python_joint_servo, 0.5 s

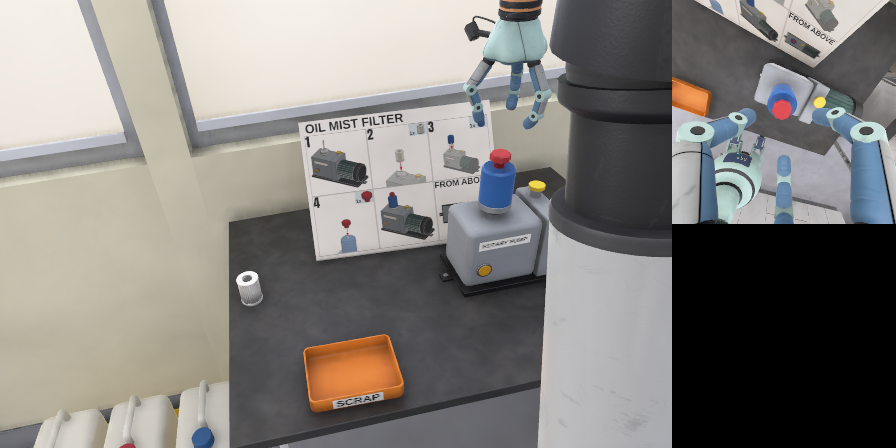R joints 14 22 59 3 88 89, 529 -124 1083, 1 0 -100, -23 -97 0, 72, tips 0 -44 147, 38 22 147, -38 22 147. Torso joints 164. Base. Camera -129 333 1408, 80 -18 -57, -28 -96 -8
arm.servo_j([0.247, 0.376, 1.033, 0.047, 1.538, 1.555])
arm.gripper.move(0.072)
arm.move_thumb(0.000, -0.044, 0.147)
arm.move_index(0.038, 0.022, 0.147)
arm.move_middle(-0.038, 0.022, 0.147)
torso.move(0.164)
base.move(0.000, 0.000, 0.000)

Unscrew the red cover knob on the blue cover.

arm.servo_j([0.238, 0.366, 1.168, 0.045, 1.415, 1.862])
arm.gripper.move(0.054)
arm.move_thumb(0.000, -0.034, 0.147)
arm.move_index(0.030, 0.018, 0.147)
arm.move_middle(-0.030, 0.018, 0.147)
